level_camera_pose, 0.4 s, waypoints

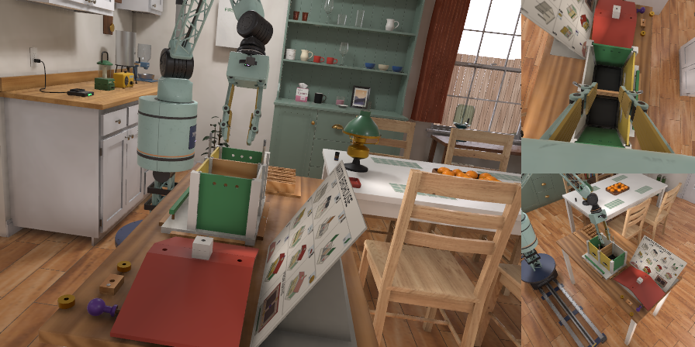R -38 242 1202, -4 91 -42, -100 0 9, 56. Base. Camera 496, 3 28 96, 99 -11 0
R490560551496591458400500509056 B500500500

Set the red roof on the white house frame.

B500480500
